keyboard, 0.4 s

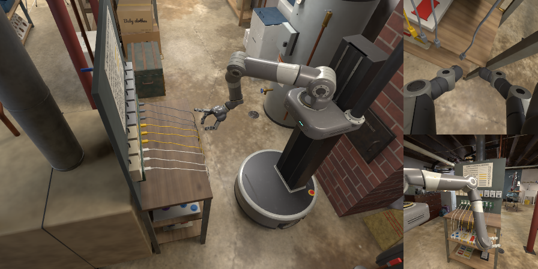R 70 1290 1144, -68 71 -18, -49 -27 83, 27, tips 0 -26 176, 30 122 159, 0 24 178, -30 124 157. Base. Camera 1919, 3 77 63, 100 -3 0

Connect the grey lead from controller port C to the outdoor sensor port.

> d2 f58 s4 k10 e17 l1
